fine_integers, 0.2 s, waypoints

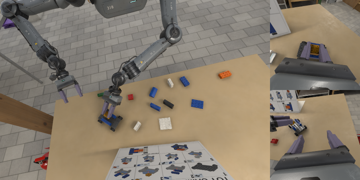R 496 -394 139, 80 17 -57, 21 -98 0, 80. L 618 -219 95, 62 -56 -55, -67 -74 0, 30. Camera 899 2 785, -49 -5 -87, 17 97 -15
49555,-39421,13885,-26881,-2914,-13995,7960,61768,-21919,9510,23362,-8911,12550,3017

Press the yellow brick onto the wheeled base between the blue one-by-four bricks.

49581,-39485,13945,-26880,-2919,-13996,7960,62457,-22525,8616,23424,-8924,12490,0
